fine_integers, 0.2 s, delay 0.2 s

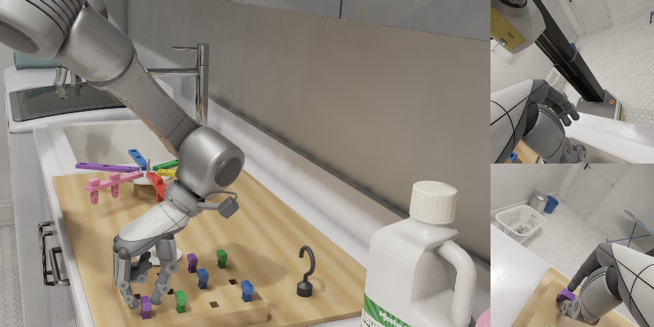R 371 -542 72, 0 0 -100, -100 6 0, 7, tips 16 34 134, 17 68 135, 7 47 80, -11 44 71. L 444 485 186, 0 0 -100, 73 69 0, 38, tips 14 -23 134, 26 -77 136, 7 -77 136, -11 -43 71. Base. Camera 146 -1330 541, 42 86 -30, 90 -42 4
37147,-54214,7151,21578,-22823,19,661,1591,3442,13403,1660,6755,13546,672,4693,7982,-1077,4367,7113,44403,48525,18619,-12458,-28829,19,3774,1411,-2346,13417,2614,-7743,13562,712,-7735,13551,-1100,-4327,7119,0,0,0

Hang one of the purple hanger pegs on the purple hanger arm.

37167,-54278,7275,21577,-22821,13,1,1717,4007,13409,1781,5942,13558,661,4669,7968,-1075,4367,7122,44420,48511,18614,-12458,-28825,28,3767,1361,-2343,13424,2612,-7697,13560,709,-7671,13550,-1102,-4326,7129,10,-3,0
